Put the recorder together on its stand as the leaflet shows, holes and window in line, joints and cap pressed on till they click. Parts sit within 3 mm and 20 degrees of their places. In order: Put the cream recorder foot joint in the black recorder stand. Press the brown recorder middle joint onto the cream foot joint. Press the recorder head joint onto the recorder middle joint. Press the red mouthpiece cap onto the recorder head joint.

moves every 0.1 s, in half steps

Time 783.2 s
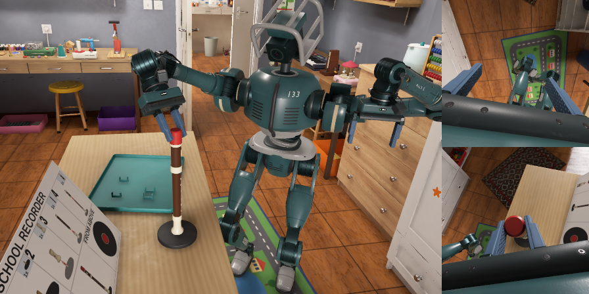C527 R476593454543576451425500434032e451571553 L616605481500600500401500513110e678583509

R499522498
R497526499
R499530498
R499502498500500500500
R497502499503500501500
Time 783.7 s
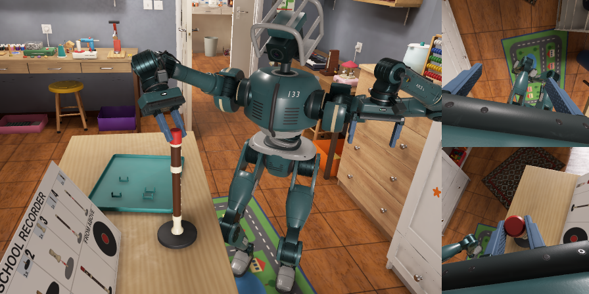C527 R476593454543576450425499434032e451571553 L616606481500600500401500513110e678583509

hold
hold
hold
R499502498
R499502498502500499540
R500502500503500501540
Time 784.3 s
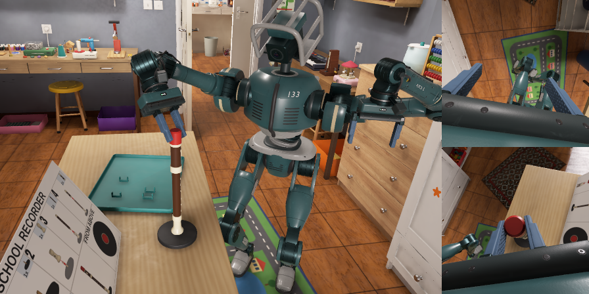C527 R476593454543576451425500434034e451571553 L616605481500600500401500513110e678583509

R500502500503500501540
R502498499500500500532
R500500500500500500500
hold
R500500500
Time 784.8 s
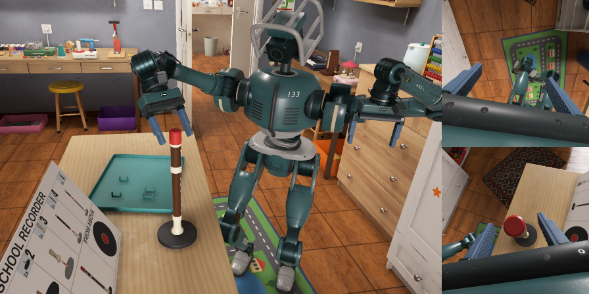C527 R476593454543577452425500434075e451571552 L616605481500600500401500513110e678583509

hold
hold
R496492506
R488478515
R481464525
R476452535
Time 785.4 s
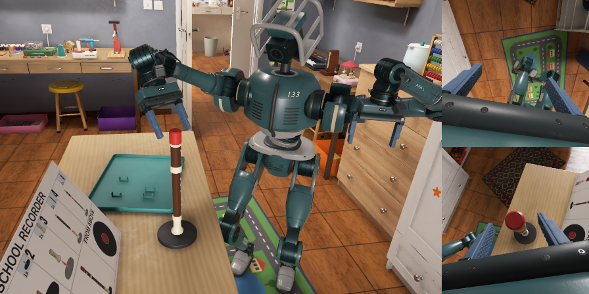C527 R474589457543577452425500434075e451570554 L616606481500600500401500513110e678583509

R484456554
R501468571
R514484580
R522494579
R522500566
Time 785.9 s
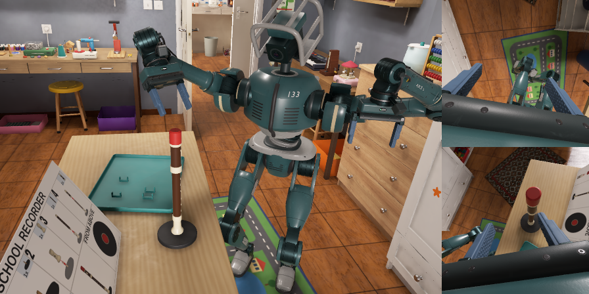C527 R474582475542576451425500434075e443568571 L616606481500600500401500513110e678583509

R518500547
R511500526
hold
hold
R500502500
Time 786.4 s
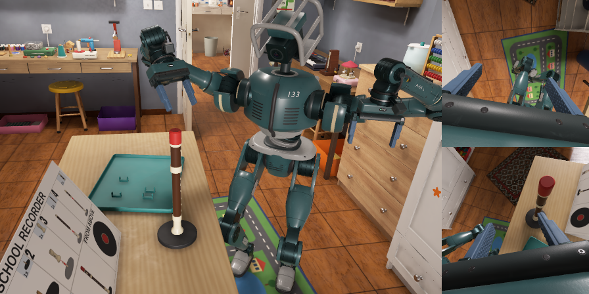C527 R477581482543576452425500434075e441569577 L616606481500600500401500513110e678583509

hold
hold
hold
hold
hold
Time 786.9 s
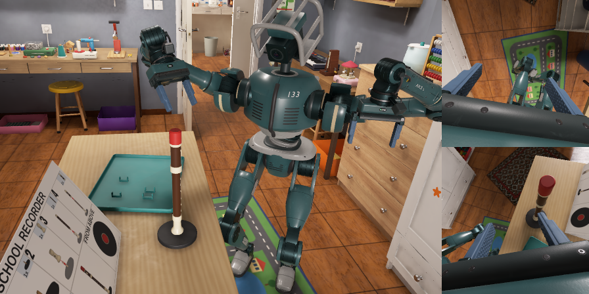C527 R477582482543577452425500434075e441569577 L616606481500600500401500513110e678583509

done
